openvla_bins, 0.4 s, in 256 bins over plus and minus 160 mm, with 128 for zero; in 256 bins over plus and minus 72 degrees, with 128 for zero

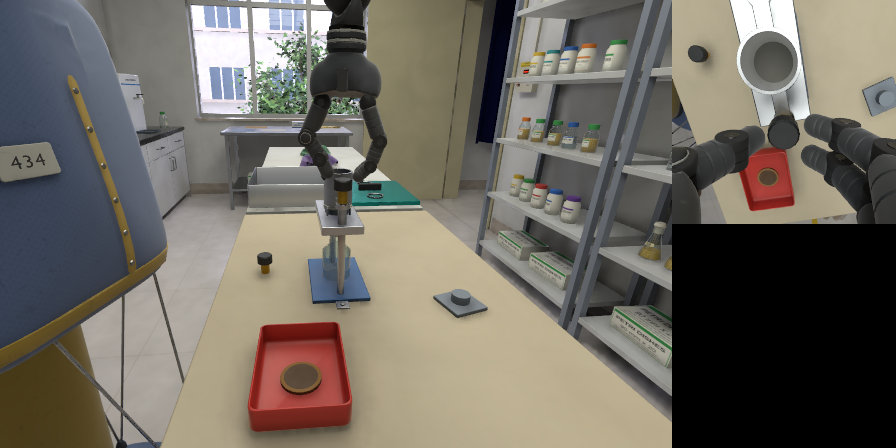R 13 -95 605, -1 94 34, 99 6 -12, 33, tips 0 -28 176, 15 27 178, -15 27 178. Base. Camera 368, 2 -94 -34

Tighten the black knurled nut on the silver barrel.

128 131 129 128 128 128 48 128 131 128 128 124 128 128 125 128 128 128 128
